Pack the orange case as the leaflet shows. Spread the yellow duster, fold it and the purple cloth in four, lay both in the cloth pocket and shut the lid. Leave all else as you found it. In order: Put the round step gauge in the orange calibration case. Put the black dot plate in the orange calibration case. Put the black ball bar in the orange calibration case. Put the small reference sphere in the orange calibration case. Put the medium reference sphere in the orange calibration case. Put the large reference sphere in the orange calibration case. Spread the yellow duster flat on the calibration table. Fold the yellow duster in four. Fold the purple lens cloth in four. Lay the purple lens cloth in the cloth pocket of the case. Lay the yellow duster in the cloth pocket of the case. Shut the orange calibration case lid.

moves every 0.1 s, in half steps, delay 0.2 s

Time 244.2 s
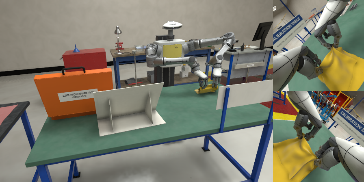C522 R632639601501600500562499421000t517542634i527559636m510557636r489545561e529585635 L659639607500600499527501596000t517456633i526439636m505442636r489455561e719555695

R494488506t503529487 L500488506t503474488
R492470514t503529487i495480492 L499470516501498499500t503474488
R490444527t503529487 L496444530t503474488
R487420541500498503500t503529487 L493420541t503474488
R485404550t504530487i492483493 L490404550t503474488
R483398554500498503500t504530486m495483491 L490398555501498499500t503474488e503434542
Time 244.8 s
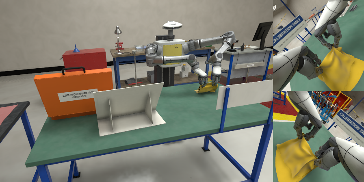C522 R632634603501600500562499421000t517542634i529557636m510558636r489546561e528582635 L658634609500600500526500596000t517456633i526439636m505442636r489453560e720551698

R483400559t504530487 L489400559t503474488e502432547
R482404564501498501500t504530486i495479491 L487404564501498499500t503474488e503438551
R480410568t504530486 L486410568501498499500t503474488
R480414571t504531486i495480492 L485416572t503474488
R483426565t504531486i492483493 L486426568t503474488
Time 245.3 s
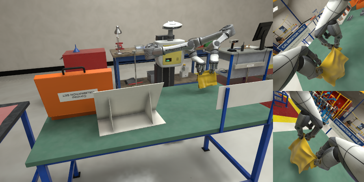C522 R628608618501600499563499422000t517542634i528557637m510557636r489546561e524564636 L655608624500600499525501597000t517456633i526439636m505442636r489453560e723534713

R486442551500498503500t504532486i491483493m495482490 L489442554t503474488
R489462534t504532486 L494464534t503474488
R492482517t504532486 L499482516t503474488
Rt504532485 L500494506t503474488
Rt504532485 Lt503474488
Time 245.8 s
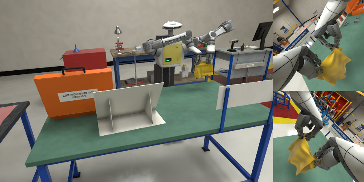C522 R626594631500600499564499423000t517541635i530554636m508558637r489546561e524556637 L652594637500600499525501597000t517456633i526439636m505442636r489453560e724528721

Rt504532485 Lt503474488
Rt504532485 Lt503474488
Rt504532485 Lt503474488
Rt504532485 Lt503474488
Rt504532485 Lt503474488
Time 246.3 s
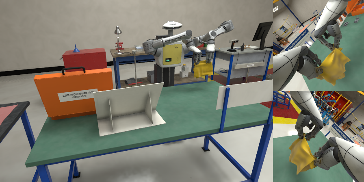C522 R626594631500600499564500423000t517541635i530555636m507557637r489546561e524556638 L652593637500600500525500597000t517456633i526439636m505442636r489453560e724528722

Rt504532485 Lt503474488
Rt504532485 Lt503474488
Rt504532485 Lt503474488
Rt504532485 Lt503474488
Rt504532485 Lt503474488
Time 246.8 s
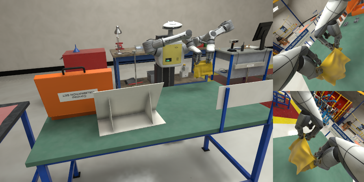C522 R626594631500600499564500423000t517541635i530555636m507557637r489546561e524556638 L652593637500600500525500597000t517456633i526439636m505442636r489453560e724528722

Rt504532485 Lt503474488
Rt504532485 Lt503474488
Rt504532485 Lt503474488
Rt504532485 Lt503474488
Rt504532485 Lt503474488
Rt504532485 Lt503474488
Rt504532485 Lt503474488
Rt504532485 Lt503474488
Rt504532485 Lt503474488
Rt504532485 Lt503474488
Rt504532485 Lt503474488
Rt504532485 Lt503474488
Rt504532485 Lt503474488
Rt504532485 Lt503474488 B500499500
Rt504532485 Lt503474488 B500495500
